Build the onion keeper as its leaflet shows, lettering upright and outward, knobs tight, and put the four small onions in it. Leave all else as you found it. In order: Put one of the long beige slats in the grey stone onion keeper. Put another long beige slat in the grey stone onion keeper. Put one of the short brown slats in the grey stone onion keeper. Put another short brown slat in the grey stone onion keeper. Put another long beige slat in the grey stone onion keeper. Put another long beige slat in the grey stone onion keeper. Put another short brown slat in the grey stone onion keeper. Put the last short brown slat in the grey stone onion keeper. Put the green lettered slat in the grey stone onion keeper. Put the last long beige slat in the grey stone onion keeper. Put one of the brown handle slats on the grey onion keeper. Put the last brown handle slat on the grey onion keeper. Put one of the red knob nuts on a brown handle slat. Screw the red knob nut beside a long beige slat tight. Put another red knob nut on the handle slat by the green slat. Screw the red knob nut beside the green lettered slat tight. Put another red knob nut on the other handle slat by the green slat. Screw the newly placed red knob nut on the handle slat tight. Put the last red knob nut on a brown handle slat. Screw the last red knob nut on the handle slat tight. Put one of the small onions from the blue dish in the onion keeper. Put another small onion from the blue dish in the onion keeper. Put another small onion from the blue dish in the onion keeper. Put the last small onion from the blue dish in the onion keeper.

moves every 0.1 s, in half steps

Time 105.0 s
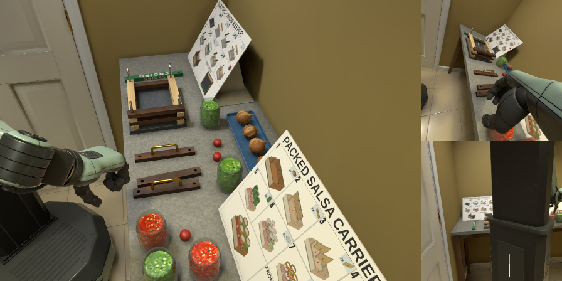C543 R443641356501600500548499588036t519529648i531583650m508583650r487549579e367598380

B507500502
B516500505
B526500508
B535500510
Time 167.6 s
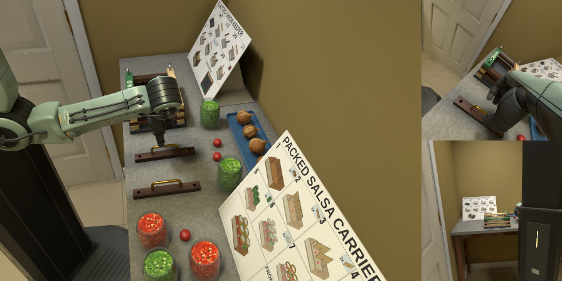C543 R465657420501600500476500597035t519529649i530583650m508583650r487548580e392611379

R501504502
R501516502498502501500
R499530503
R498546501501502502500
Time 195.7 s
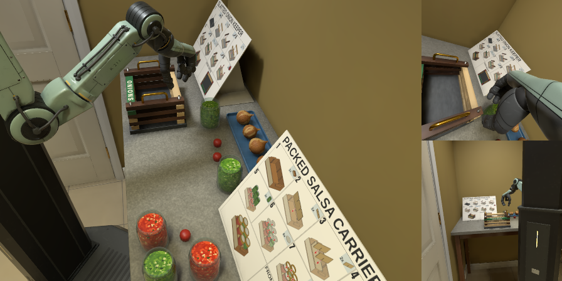C543 R476630458500600501555499583039t519527648i531585650m508585650r487548580e401610383

R573556437497516499500
R571562441497512499500
R572566445499510498500
R572570450499506498500
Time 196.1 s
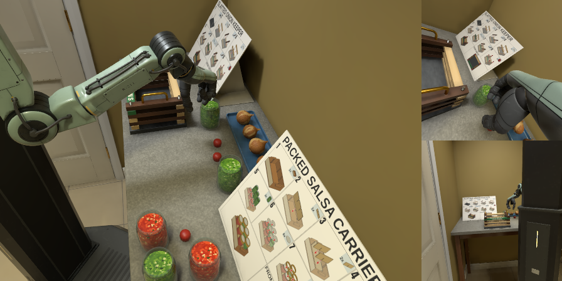C543 R494645443499600500564500577039t519527648i531585650m508585650r487548580e402610383

R571574455499504498500
R567576460
R561572465
R541558475499502498500
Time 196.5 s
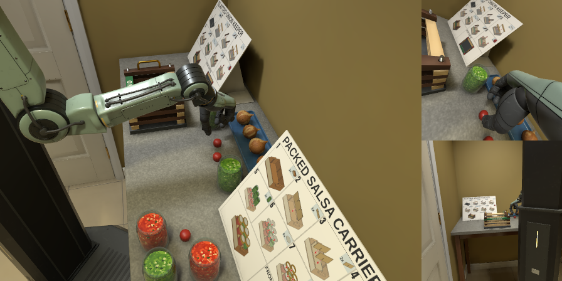C543 R508661435499600500565501576039t519527648i531585650m508585650r487548580e410609384

R520538487
R506520494
hold
hold
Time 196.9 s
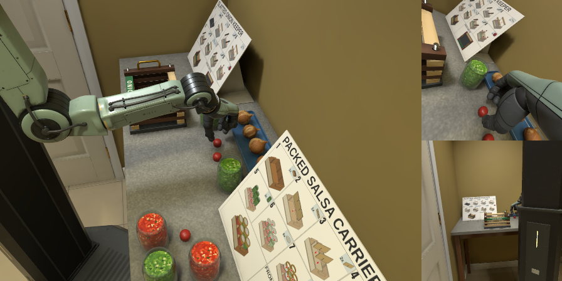C543 R509664434500600500565500576039t519527648i531585650m508585650r487548580e411609384

hold
R502516499
R502530499
R500536500501500497500
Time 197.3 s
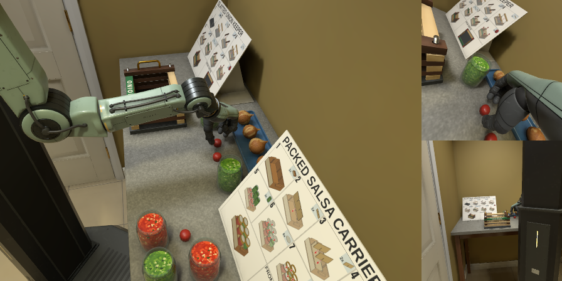C543 R509669434500600500565500576039t519527648i531585650m508585650r487548580e411609384

R500536500
R500530500
R500518500
R500508500
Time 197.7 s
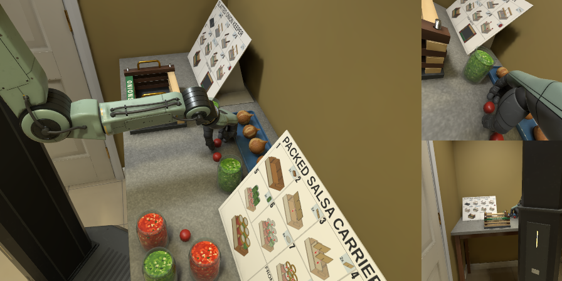C543 R510674434501600500565499576039t519527648i531585650m508585650r487548580e411609384

hold
hold
Rt501501500i500498500m500499500
Rt501505500i500495500m500495500
Rt500508500i500492500m500492500
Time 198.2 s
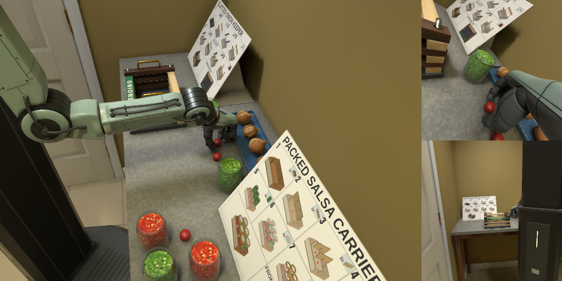C543 R510674434501600500565499576032t520530648i531582650m508582650r487548580e411609384

Rt500504500i500495500m500496500
Rt500503500i500495500m500495500
Rt500503500
hold
Rt500505499i499497499m500498499
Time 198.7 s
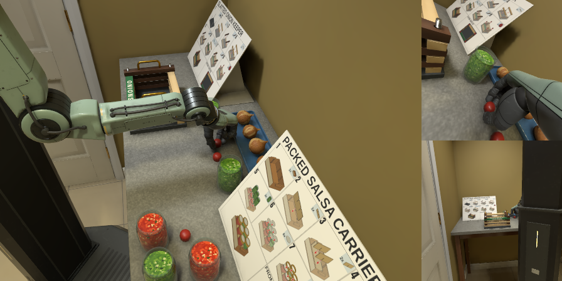C543 R509674434501600500565499576023t520534649i531576650m508576650r487548580e411609384

Rt502519494i498490497m500491496r500500497
Rt503531488i497484494m499486493r500500496
Rt503529489m499486494
Rt503527490i498484495r500500496
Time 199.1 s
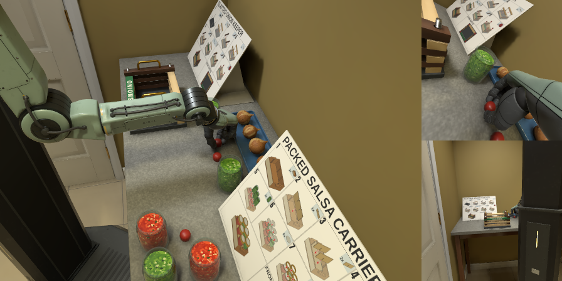C543 R510674434501600500565499576018t519538648i530575650m508575649r487548576e411609384

hold
Rt503525491i498485495m500487495r500500497
Rt502522493i498487496m500489496r500501497
R500498500t502518495i498489497m500491497r500501497
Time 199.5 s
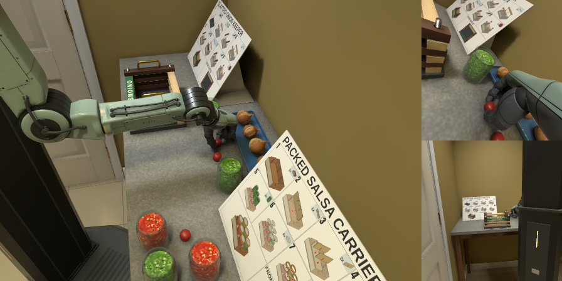C543 R510674434501600500565499576018t519537648i531575650m508575649r487549572e411609384

R498484501500498500500t502516495i498491497m500492497r500501497
R497466502t502513497i498492498m500494498r500501497
R488440510500498500500t501511497i499494498
R473420520500496500500m499495498r500502499
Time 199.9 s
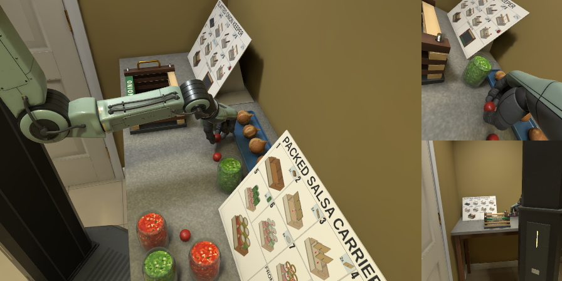C543 R508667435501600500564499577020t519536648i531575650m508575649r487550568e410609384

R461412531498492501500t501510497r500502499
R452414539499488503500t501511497
R444420546501488502500t501513497i498493498m500494498
R438426551499488503500t502517495i498491497m500493497
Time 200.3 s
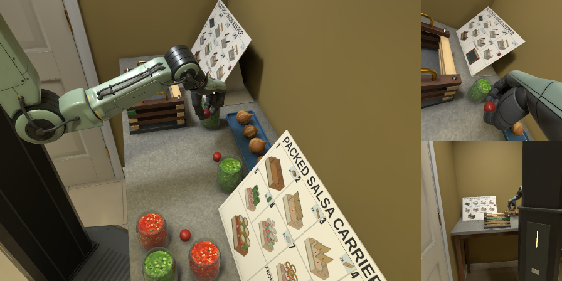C543 R498648444501600500558499581020t519536648i531575650m508574649r487552567e406610384

R431438555499486503500t502518495m500492497
R427454560501484502500t502517495
R429478559501484502500m500493497
R438496551499486503500
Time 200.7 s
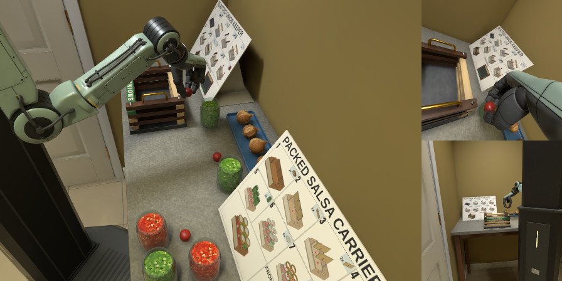C543 R483638456501600500549500587019t519536648i531574650m508574649r487552567e403610384

R459508532499490503500
R481512515
R494510506
hold
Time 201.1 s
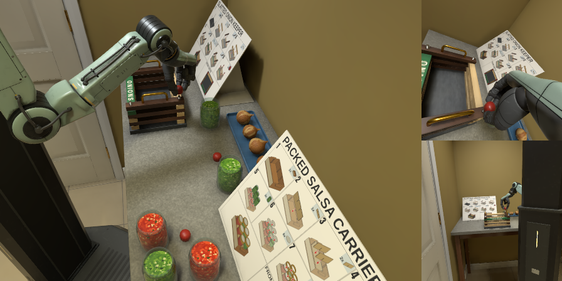C543 R477639461500600499545501589019t519536648i531574650m508574649r487552567e402610384

hold
hold
R500504500503498501500
R500508500
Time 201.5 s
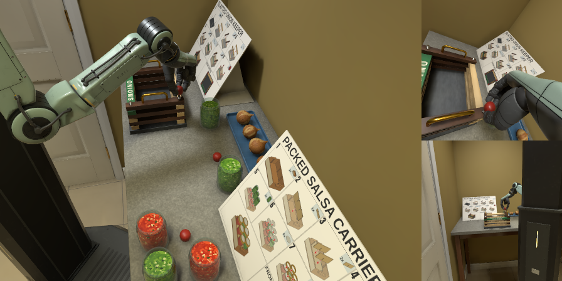C543 R477640461500600500545500590019t519536648i531574650m508574649r487552567e402610384

R500510500
R501508502
R500508500
R500510500
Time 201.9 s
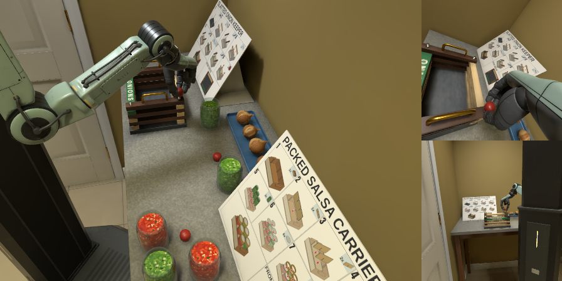C543 R477642461500600500544500590019t519536648i531574650m508574649r487552567e401610383

R500512500
R500512500
hold
R500502500
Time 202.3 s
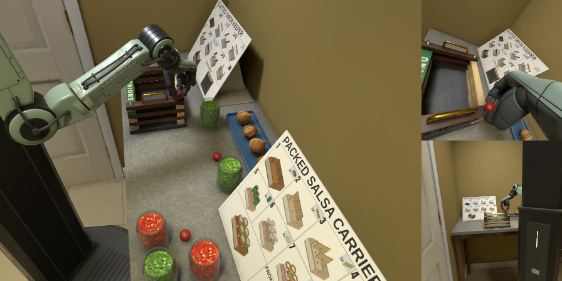C543 R477645461500600500544500590019t519536648i531574650m508574649r487552567e401610383

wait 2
Rt501509498i499496499m500497499
Rt499500500i500499500m500499500
Rt500499500i500501500m500501500
hold
Rt500500499i500501500m500501500
Ri500501500m500502500
Rt500496500i500505500m500505500r500500501
Rt500494500i500506500m500506500r500498505
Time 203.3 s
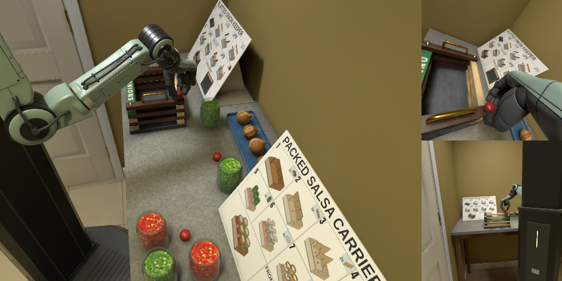C543 R477644461500600500544500590026t519533648i531578650m508578649r487552567e401610383

Ri500505500m500505500r500499506
Rt500499500r500499506
R496500512i500501500r500499506
R492498534r500498505
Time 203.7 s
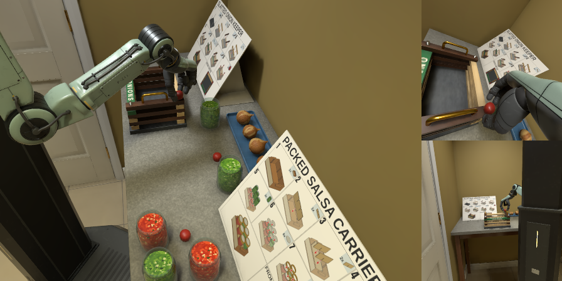C543 R477644462500600500544500590035t519529648i531583650m508583649r487550575e401610383

R495498547r500498504
R508498548
R524498537t500508499
R540498521t497510499
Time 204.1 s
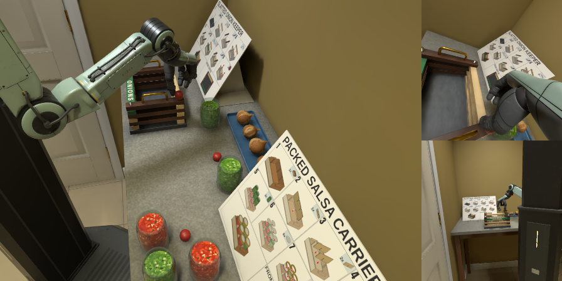C543 R477644471500600500545500589039t524524649i531583650m508583649r487548579e406610388

R542500498t494508499
R537500476t491506499
R517502460t493500500
R493502457t496496501
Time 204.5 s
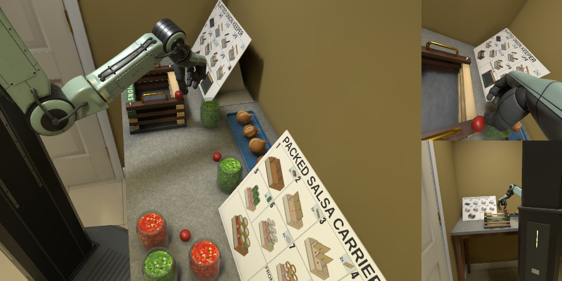C543 R484644468500600500545500589028t517536647i531583650m508583649r487548579e408609389

R475500466t499495501
R463502481t502492502
R461502502t505492502
R465502523t509495502
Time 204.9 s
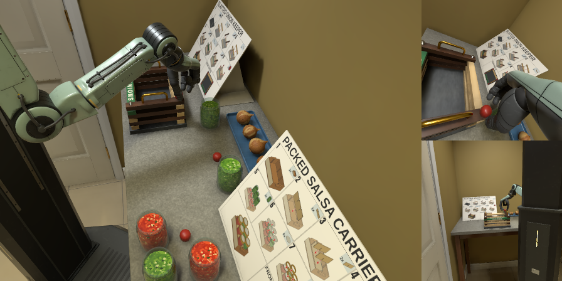C543 R478644463500600500544499590037t511526649i531583650m508583649r487548579e403610385

R481502537t511500501
R503500544t509506500
R524500537t505509499
R538500521t501510498
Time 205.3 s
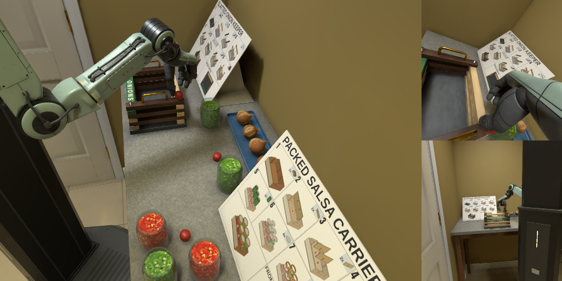C543 R478644471500600500544500590039t525525650i531583650m508583649r487548579e406610388

R539500498t497507498
R533498478t493504499
R516500463t492499500
R496502457t493494501
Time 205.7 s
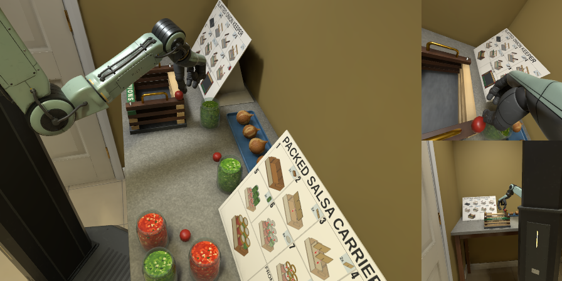C543 R484644468500600501545500589025t521538647i531583650m508583649r487548579e408609389

R474504464t496491502
R461504478t500488502
R458504499t504487503
R464504522t509491502
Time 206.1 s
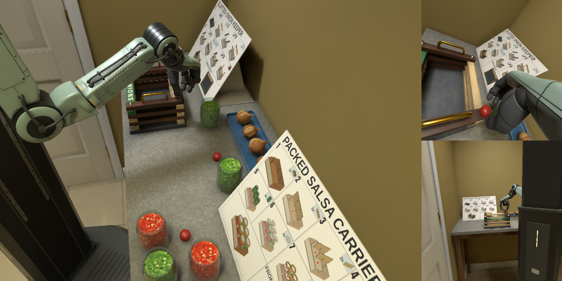C543 R479644463500600501544499590038t512526648i531583650m508583649r487548579e403610385

R481502537t510498501
R504500543t507504500
R523500535t503506500
R537500519t500508499
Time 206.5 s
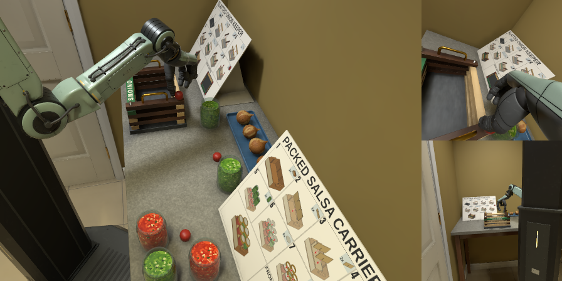C543 R477644470500600500544500590043t524521650i531583650m508583649r487548579e406610388

R539500498t496508499
R535498477t492506499
R518500462t490501500
R498504453t490495501
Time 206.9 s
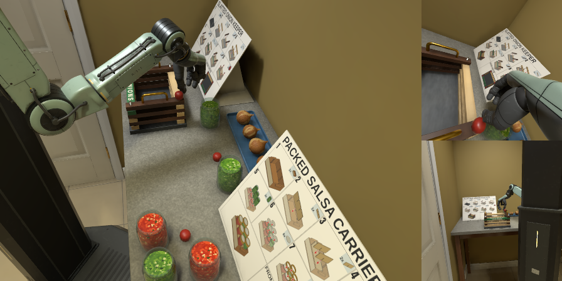C543 R484644469500600501545499589025t523539647i531583650m508583649r487548579e408609389

R476506461t493490501
R460504476t497487502
R458502499t502487502
R464504522t507491502
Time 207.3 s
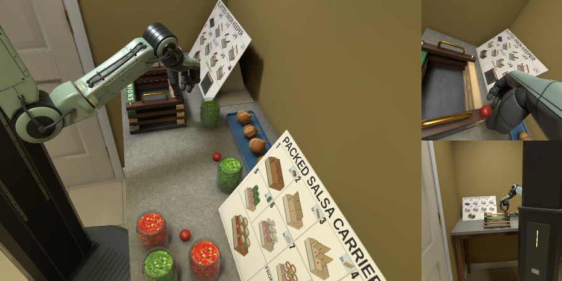C543 R479644463500600501545499590035t510529648i531583650m508583649r487548579e403610385

R483504535t509498501
R506502542t508503501
R523500535t505507500
R538498521t501512499
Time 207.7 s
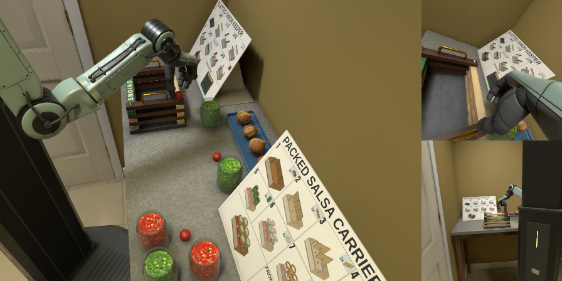C543 R477645471500600500545500590046t525518650i531583650m508583649r487548579e405610388

R540498500t496513499
R536500478t492509499
R518502462t490502499
R496502455t491496500
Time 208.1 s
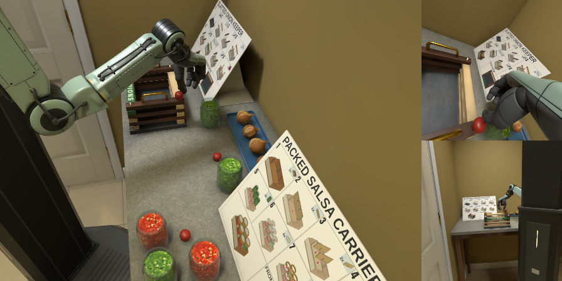C543 R484644468500600500545500589025t522539647i531583650m508583649r487548579e408609389

R485504462t494492501
Rt498489502
Rt501490502
Rt503493501
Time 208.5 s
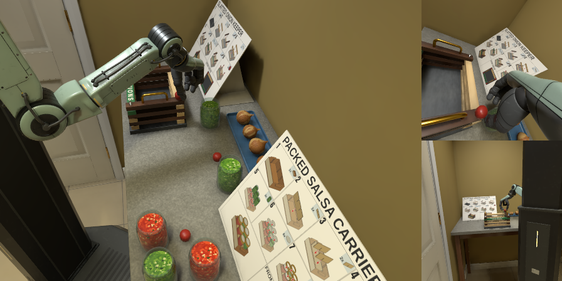C543 R482644463500600501545499590034t514530648i531583650m508583649r487548579e405610386

Rt505495501
R488500493t505504500i500497500m500498500
R465502483t505508500i499498500m500499500
R462502482t504515497i499495499m500496499r500501498
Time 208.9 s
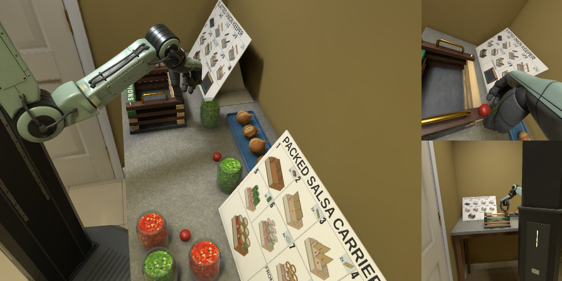C543 R479645462500600500544500590034t516529649i531581650m508581649r487548579e402610384

R480500492t505523494i499491498m500492497r500500496
Rt504528490i499488496m500488495
Rr500500497
R502500503500504500500t504526491i498489497m499490497r500500497
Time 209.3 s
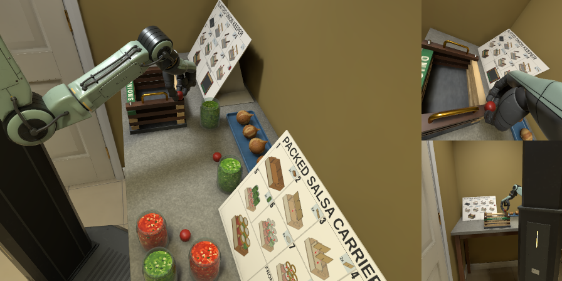C543 R477645460500600500544500590019t519538647i531576648m508577647r487548575e400610383

R502500503502512499500r500500497
R502500503500526500500r500501497
R503500505500544500500r500501497
R503502505500556500500r500501497
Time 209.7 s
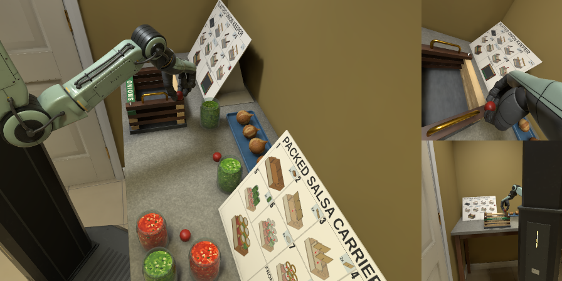C543 R476645461500600500561500579019t519538647i530576649m507576648r487549571e398611381

R502500503500558500500
R504500502500558500500r500501498
R504502502500560500500
R504502502500560500500
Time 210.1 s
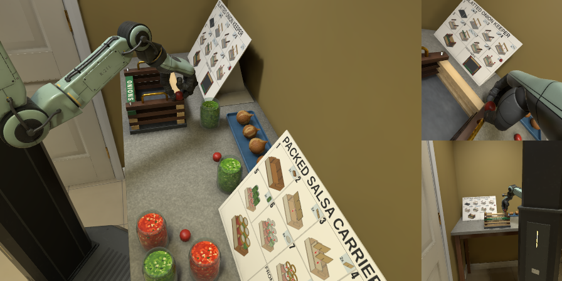C543 R476645461499600501590500544019t519538647i530576649m507576648r487550568e397611381

R504502502500562500500r500501499
R504500502500566500500
R506502501498570501500
R504502499498576501500
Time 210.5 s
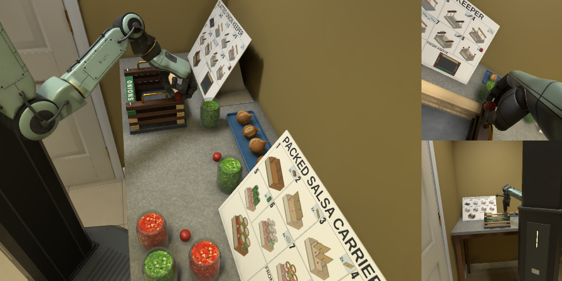C543 R476645461500600501600501496019t519538647i530576649m507576648r487551567e401610387

R504500499498576501500t502519494i499491498m500494498
R504500499498550501500t500507498i500497499m500498499
R504500499498520501500t500499500i500501500m500501500
R503500498498506501500
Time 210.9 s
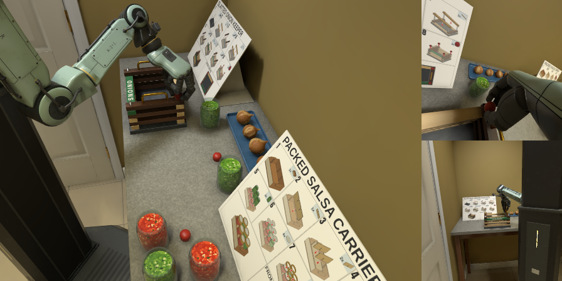C543 R477645461500600501592501460021t518536648i530576649m507576648r487551567e405609396

Ri500502500m500501500
Rt500501500m500501500
Rt500499499i500503500m500503500
R502502499500496500500t500502499i500499500m500499500
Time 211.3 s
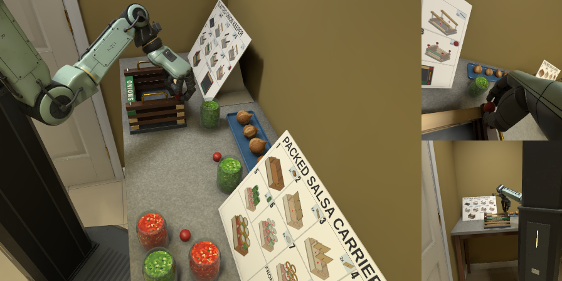C543 R477645461499600501591501459025t519534648i530579649m507578648r487551567e405609397

R500502500500466500500
R500500500500436500500t501504500
R501500497502426499500t501499501i500502501m501503502r500497512
R501498497502428499500t501504500i500499500m501500501r500497510
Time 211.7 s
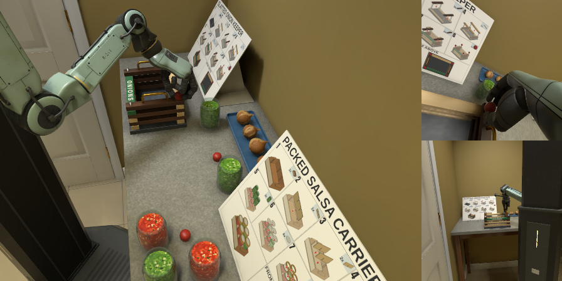C543 R477645461499600500600501497024t520534648i530578649m507577649r487550571e401610388

R499500498502432499500t501510498i500496499m500497499r500500504
R500500500502436499500t499498500i501502500m500502500r500500503
R502500499502438499500t499496501
R502500499503440498500t498495501
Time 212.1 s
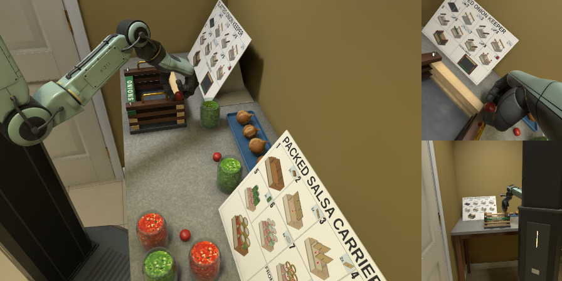C543 R477645461499600500589501546027t520533648i531579649m508579649r487548579e397611381

R501500497503442498500
R499500498502442499500t499500500
R500500500500442500500t500501500
R501500502500444500500
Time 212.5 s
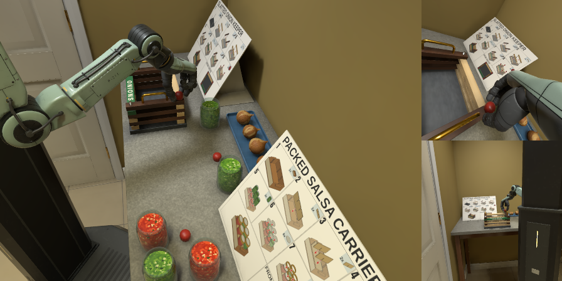C543 R477645461500600500560500580030t519532649i531580650m508580649r487548579e398611381

R501500502500460500500
R500500500501484502500
hold
R499500498500500500500t500501500
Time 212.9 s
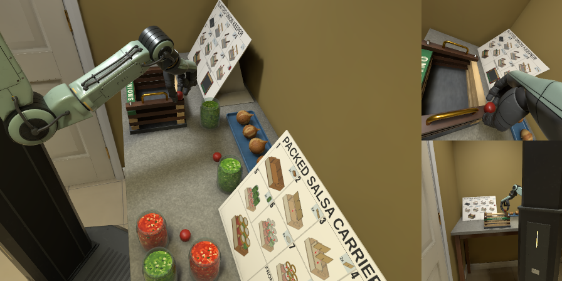C543 R477645461500600501544499590029t519532649i531580650m508580649r487548579e400610383

Rt500505500i500497501m500497501
R500500500t500506500i500496501m500496501
Rt500502500i500495500m500495500
Rt500503499i499498499m500499499
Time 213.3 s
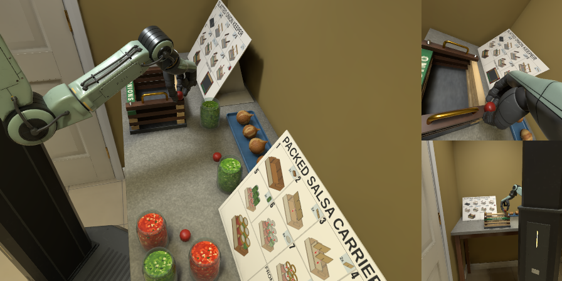C543 R477645461500600501544499590023t519534649i531576650m508576650r487548579e400610383

Rt501511497i499495498m500497498r500500498
Rt502522493i498491497m500492496r500500496
Rt503531488i498486495m499487494
Rr500500496
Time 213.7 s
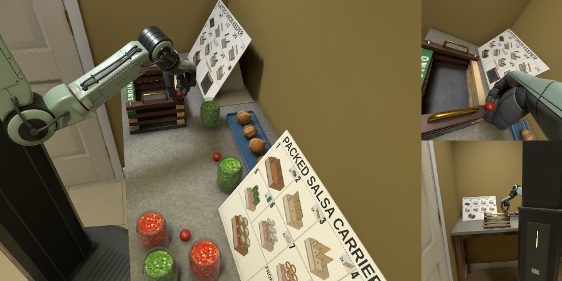C543 R476645461500600501544500590018t520537648i530574649m508575649r487548576e400610383

R501498502500506500500t503530489i498486495m499487495r500500497
R502498503500514500500r500500497
R502498503500530500500r500501497
R503498501500548500500m500488495r500501497
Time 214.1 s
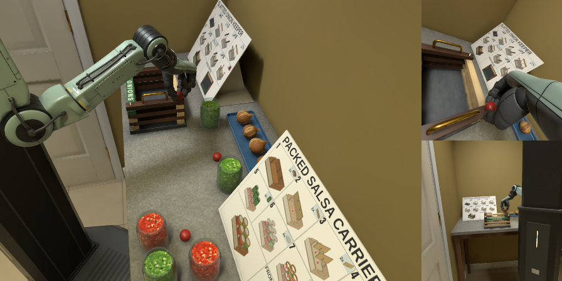C543 R476645461499600500559500581018t519537648i531574649m507575649r487549571e399611382

R503498501500556500500
R503498501500558500500i498487496r500501497
R503498501500558500500
R503498501500558500500
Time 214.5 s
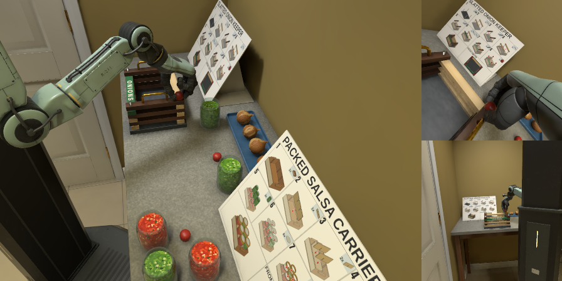C543 R476645461499600501588500547018t519537648i531574649m507575649r487550568e396611381

R503498501500560500500t503528490r499502499
R503498501500562500500i498488496m500489496
R502498499498564501500
R502498499498570501500t503527491i498489496m500490496
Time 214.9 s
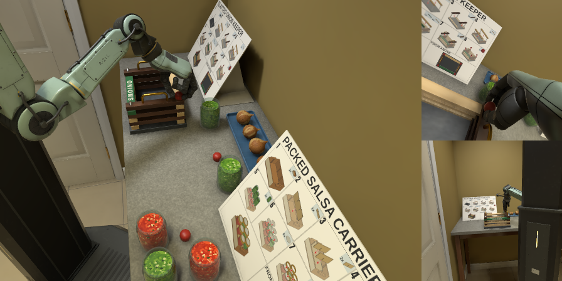C543 R477645461499600502600501500018t519537648i531574649m508575649r486552567e399610385

R502500499498576501500t502526491
R502498499498570501500t501517495i499493498m500493497
R502498499497544502500t500504499i500498500m500498500
R502498499497516502500t501500500i500501500m500501500
